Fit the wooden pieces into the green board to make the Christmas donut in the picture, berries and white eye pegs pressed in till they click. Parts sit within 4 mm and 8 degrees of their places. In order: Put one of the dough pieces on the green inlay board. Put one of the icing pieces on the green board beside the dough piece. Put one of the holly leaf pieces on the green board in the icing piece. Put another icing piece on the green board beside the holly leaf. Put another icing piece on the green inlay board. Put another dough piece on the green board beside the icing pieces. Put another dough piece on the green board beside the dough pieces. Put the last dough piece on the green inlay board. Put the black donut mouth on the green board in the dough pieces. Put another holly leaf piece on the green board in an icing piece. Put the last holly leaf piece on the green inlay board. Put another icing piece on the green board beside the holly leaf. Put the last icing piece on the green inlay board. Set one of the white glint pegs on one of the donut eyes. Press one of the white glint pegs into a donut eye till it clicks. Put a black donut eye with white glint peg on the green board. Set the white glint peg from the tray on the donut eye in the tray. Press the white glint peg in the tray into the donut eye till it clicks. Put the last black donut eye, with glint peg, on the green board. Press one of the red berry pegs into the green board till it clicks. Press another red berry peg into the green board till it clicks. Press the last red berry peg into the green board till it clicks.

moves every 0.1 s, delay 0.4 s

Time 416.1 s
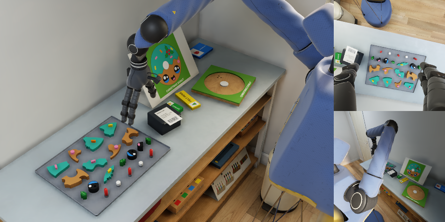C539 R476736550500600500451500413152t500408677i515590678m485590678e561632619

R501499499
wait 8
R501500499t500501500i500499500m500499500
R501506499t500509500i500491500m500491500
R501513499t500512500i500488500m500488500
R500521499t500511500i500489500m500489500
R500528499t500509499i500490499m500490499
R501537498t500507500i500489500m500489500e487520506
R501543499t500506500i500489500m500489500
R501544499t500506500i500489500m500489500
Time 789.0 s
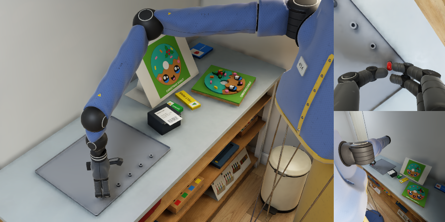C539 R439809508501600498513498401004t500486659i515514661m485510660e485675595

R501495499t500505498
R501491499
R501488499
R501486500i500494497
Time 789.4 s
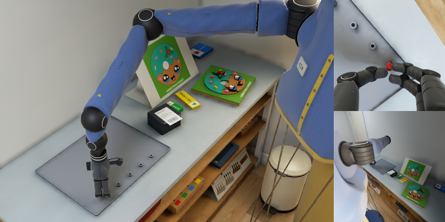C539 R439809508501600498513498401003t500485658i515514661m485508659e485675595

R501486500
R501487499
R502492499
R502496499
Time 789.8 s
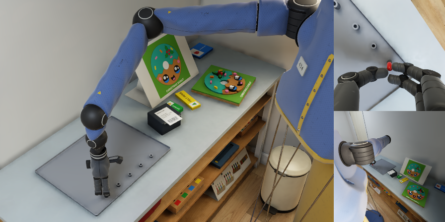C539 R439805508501600498513498401002t500486659i515514661m485507658e485673596

hold
hold
R502491500
R503482502
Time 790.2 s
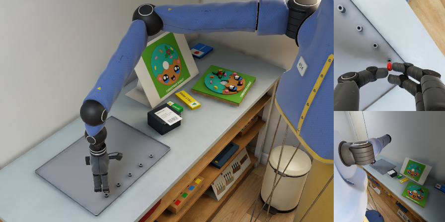C539 R439802508501600498513498401002t500486659i515514661m485507658e485671597

R506473509
R512470517e502483522
R520471530e505481535
R527475541
R532481550
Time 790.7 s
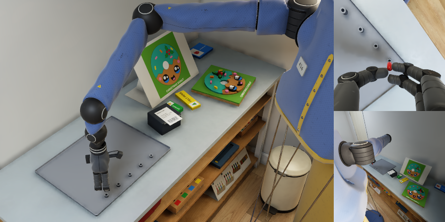C539 R440798509500600498513498401002t500486659i515514661m485507658e485667600

R535488554501501499500
R536493557
R536496556
R537499557
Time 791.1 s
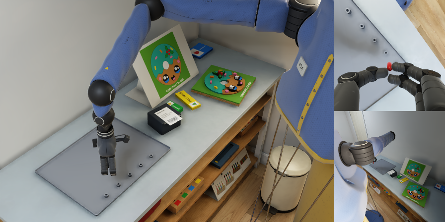C539 R449787523500600498513498401002t500486659i515514661m485507658e489660620

R537499556501500499500
R537499556
R537499556
R537499557501501499500
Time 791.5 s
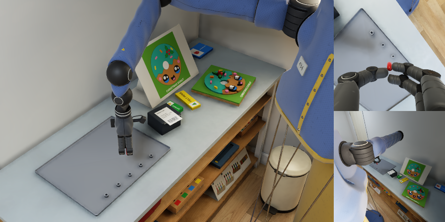C539 R464784546500600498512498401002t500486659i515514661m485507658e499659645

R537499557
R536499555
R536499555501500499500
R536499556
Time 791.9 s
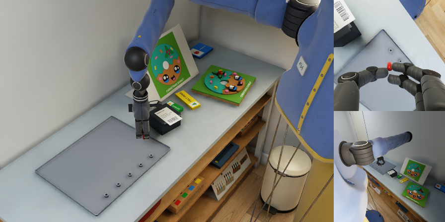C539 R479784570500600499512499401002t500486659i515514661m485507658e514660668

R536498555e552492543
R536498555e556492541
R536498555501501499500
R537499557
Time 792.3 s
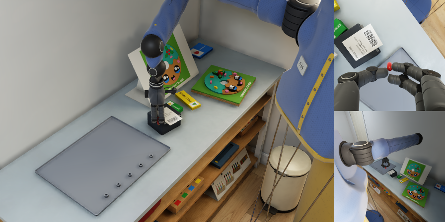C539 R494784594501600499511499401002t500486659i515514661m485507658e535662690

R537499557
R537499556501500500500
R536499555502500500500
R536498556e579510521
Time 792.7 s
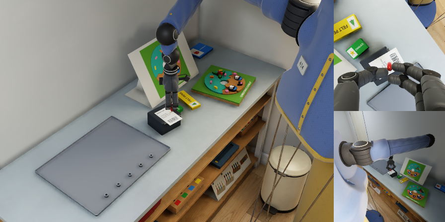C539 R509784618501600500510499401002t500486659i515514661m485507658e562661707

R536498555e580511516
R537499556e581512511
R536499556e577507506
R536499557501501499500e574507502
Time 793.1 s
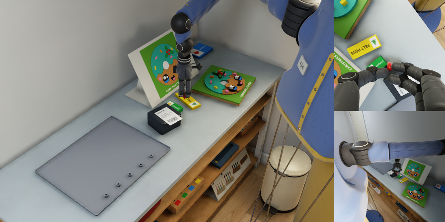C539 R524784642501600500510500401002t500486659i515514661m485507658e594664718

R536498556e571506498
R535499554502501500500e566504495
R535499555e560502492
R535501555e554501490
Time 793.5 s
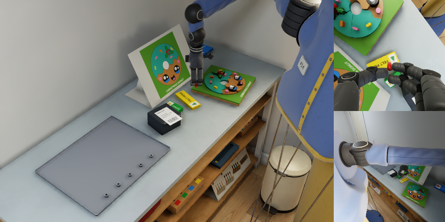C539 R539784666502600500510500401002t500486659i515514661m485507658e628668721

R536503556e551499489
R533507551e540498490
R529511545e530499491
R522514536e514486496
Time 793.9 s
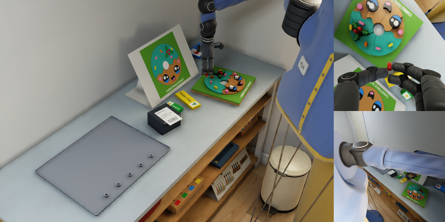C539 R554784689502600501509501400002t500486659i515514661m485507658e654670717

R516517525e502481500
R509517514e499492501
R503512506e498503500
R501507501
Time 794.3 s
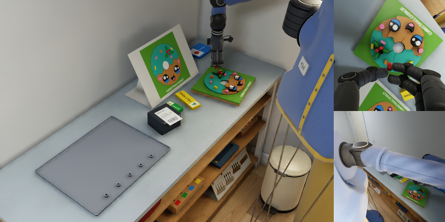C539 R568788710502600501509501400002t500486659i515514661m485507658e668666714

R500502499501500500500
hold
hold
hold
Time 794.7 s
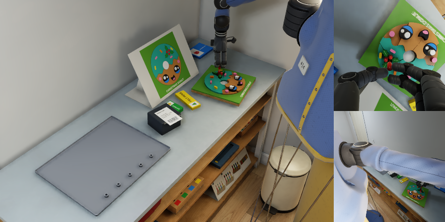C539 R572795716502600502509501400002t500486659i515514661m485507658e668665714

hold
R499499498
R498499498
hold
hold
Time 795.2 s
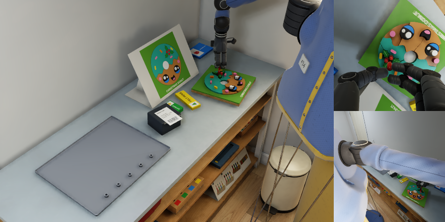C539 R572795716502600502509502400002t500486659i515514661m485507658e668665714

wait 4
R498503498499501500500
R498508497498501500500
R498511498498500500500
R499511499
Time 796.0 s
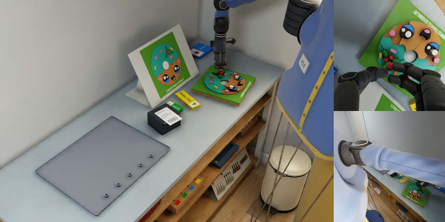C539 R571796716502600502509502400002t500486659i515514661m485507658e667665714

R500509498
R500506498t500503498i500493496e495505501
R500504499e495505501
R500504499e495504501
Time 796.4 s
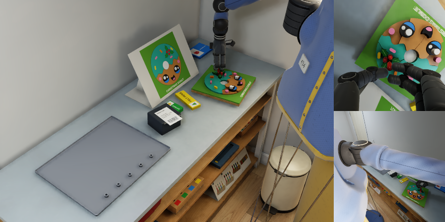C539 R570800716502600500509500400002t500486659i515514661m485507658e665666715

R500502499e497505500
Re498504500
hold
hold
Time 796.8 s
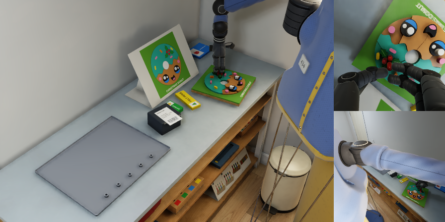C539 R570803715502600500509500400002t500486659i515514661m485507658e664667715

hold
hold
R500502499
R501505500
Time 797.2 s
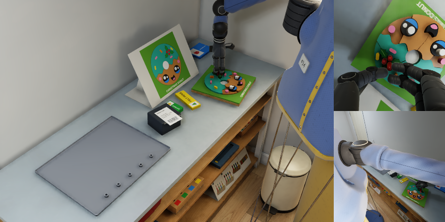C539 R570803715502600500509500400002t500486659i515514661m485507658e665667715

R500505499
R499504498
R499503498
R499502499
R500501499
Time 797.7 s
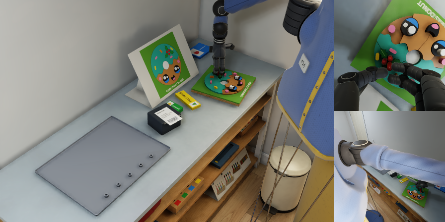C539 R571805716502600500509500400002t500486659i515514661m485507658e664668715

R500501499
R500501499
hold
hold
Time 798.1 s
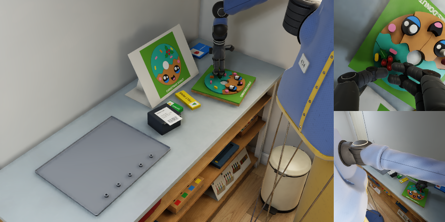C539 R570807716502600500509500400002t500486659i515514660m485507658e663668715

Rt500505498m500499500
R500500500t500510495i500489494m500495497
Rt500514492i500486492m500492495
Ri500485492
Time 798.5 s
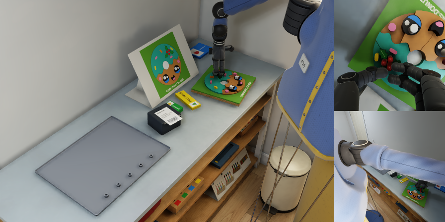C539 R570807716502600500509500400002t500486659i515514660m485507658e663668715

R500501499t500514492i500483492m500495498
R500503499i500482491
hold
hold
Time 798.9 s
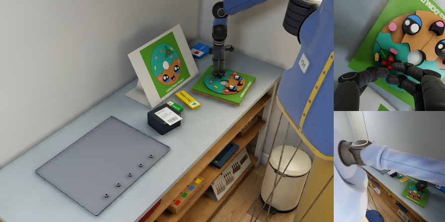C539 R570807716502600500509500400000t500487659i515515661m485501655e663668715

hold
R501504500
R501505500
R501505499
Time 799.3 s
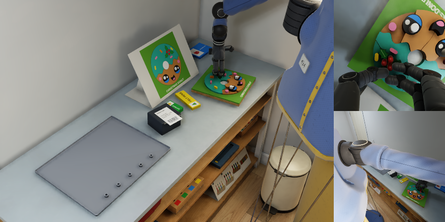C539 R570807716502600500509500400000t500487659i515515661m485501655e662668715

hold
hold
R500499499
R500497499
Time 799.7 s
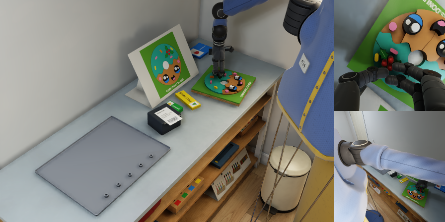C539 R570809716502600500509500400000t500487659i515515661m485501655e662668715

R500497499
R500497499t500514491i500481490m500496498
hold
hold
Rt500508496i500490495m500498499
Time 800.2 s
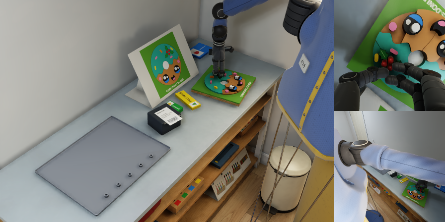C539 R570808716502600500509500400000t500488659i515515661m485501656e662668715

Rt500500499i500500499m500500499
Rt500498500i500502500m500502500
Rt500497500i500503500m500503500
Rt500495500i500505500m500504500
Rt500494499i500505499m500513502
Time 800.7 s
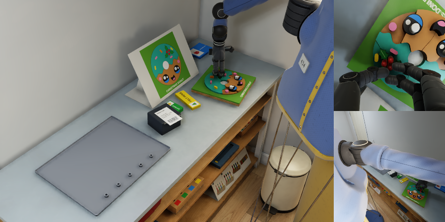C539 R570808716502600500509500400000t500488660i515515662m485501656e662668715

Ri500501499m500513503
Ri500499499m500511503
Ri500498499m500506502
hold
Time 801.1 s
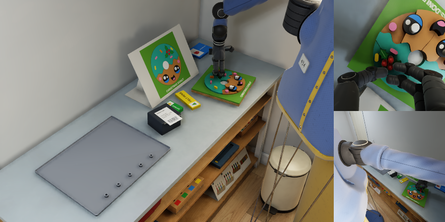C539 R570808716502600500509500400007t500483659i515519662m485506656e662668715

R500496499e499504500
R500491499e500501500
R500486499e501498500
R500483499e501496500
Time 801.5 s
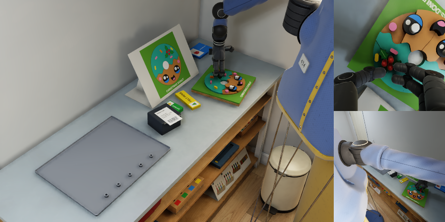C539 R570808716502600500509500400015t500480659i515518660m485517659e662668715

R500482498t500492500i500508500m500509501e503499499
R500480499t500484501i500516500m500517501
R501476498t500482507i500523512m500524513
R503471496t500480516i500521517m500521517e507494498
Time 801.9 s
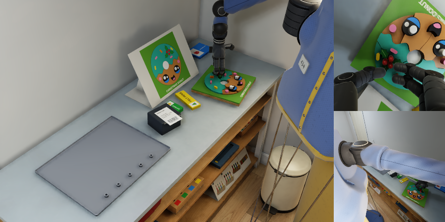C539 R570803716502600500509500400015t500480659i515518660m485517660e664667715

R508466492t500485516e513492496
R517464486500500500500i500506507m500506507e524492492
R525468480500500501500e528482490
R530472477
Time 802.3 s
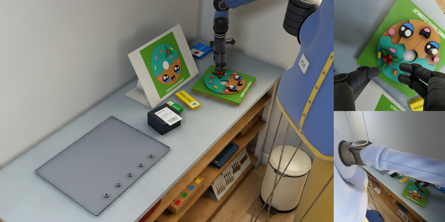C539 R571794715502600500509500400057t500461666i515540671m485540671e668664714

R528478477e517456492
R523483480499500500500e512456493
R518487484499500500500
R512490489
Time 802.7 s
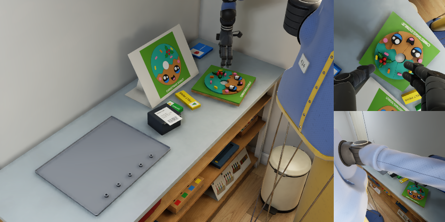C539 R580780708501600501509501400072t500452677i515546678m485546678e681657709

R507493493
hold
hold
R499499499500500500500
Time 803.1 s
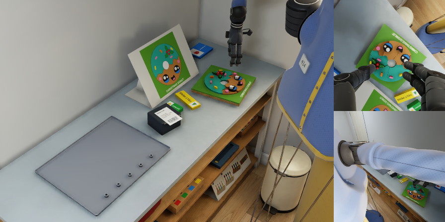C539 R588775702500600500509500400072t500452677i515546678m485546678e686645706

hold
hold
hold
hold
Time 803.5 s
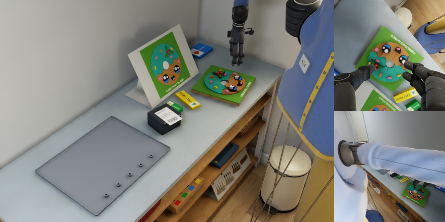C539 R589774702500600500509500400072t500452677i515546678m485546678e687644705

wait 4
Rt500491500i500509500m500509500
Rt500483500i500517500m500517500
Rt500477500i500524500m500524500
Rt500474500i500523500m500527500
Rt500473499i500525500m500522500
Rt500482501i500521500m500519500
Rt500488500m500513499
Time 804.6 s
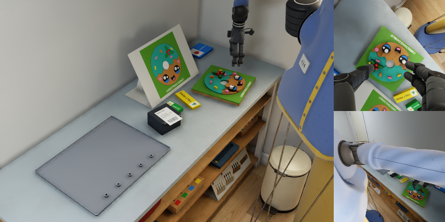C539 R589774701500600500509500400094t500441677i515557678m485557678e687644705

Ri500506500
hold
hold
hold
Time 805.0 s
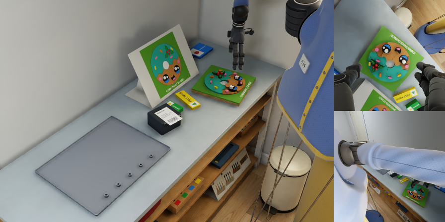C539 R589774701500600500509500400152t500412677i515588678m485586679e687644705

hold
hold
hold
hold
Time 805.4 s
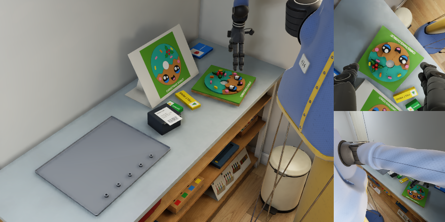C539 R589774701500600500509500400152t500408677i515591678m485591678e687644705

hold
hold
hold
hold
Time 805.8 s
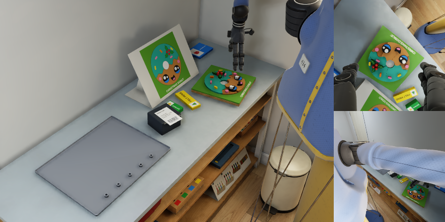C539 R589774701500600500509500400152t500408677i515591678m485591678e687644705

hold
hold
hold
hold
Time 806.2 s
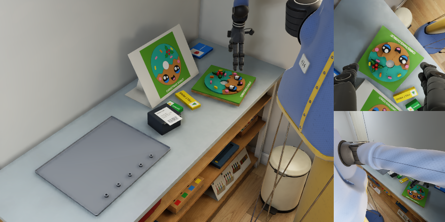C539 R589774701500600500509500400152t500408677i515591678m485591678e687644705

done
